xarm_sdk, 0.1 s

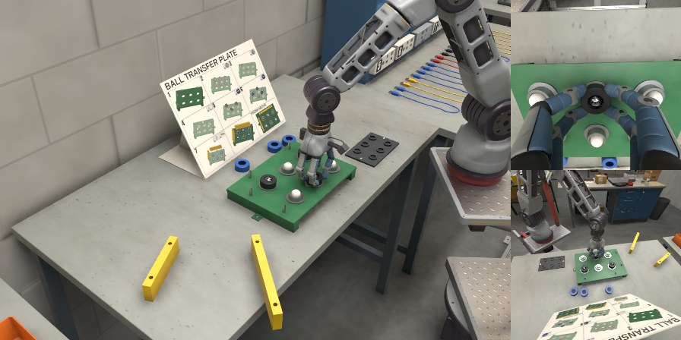R 791 130 60, -1 0 -100, 60 80 -1, 24, tips 19 -20 145, 18 20 145, -18 19 145, -18 -20 145. Base. Camera 925 1269 892, 2 -81 -58, -100 -3 1
arm.set_servo_cartesian([790.7, 130.4, 60.1, -179.6, -0.2, 143.2])
arm.set_gripper_position(164)
arm.move_thumb(19.0, -20.3, 145.1)
arm.move_index(18.4, 20.0, 145.3)
arm.move_middle(-18.4, 19.0, 145.0)
arm.move_ring(-18.4, -19.7, 145.4)
base.move(0.0, 0.0, 0.0)

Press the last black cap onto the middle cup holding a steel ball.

arm.set_servo_cartesian([791.3, 130.5, 59.5, -179.7, -0.2, 143.2])
arm.set_gripper_position(66)
arm.move_thumb(18.0, 2.5, 134.7)
arm.move_index(19.4, -14.5, 127.3)
arm.move_middle(-17.4, -13.5, 128.0)
arm.move_ring(-17.4, 15.3, 126.9)
base.move(0.1, 0.1, 0.0)
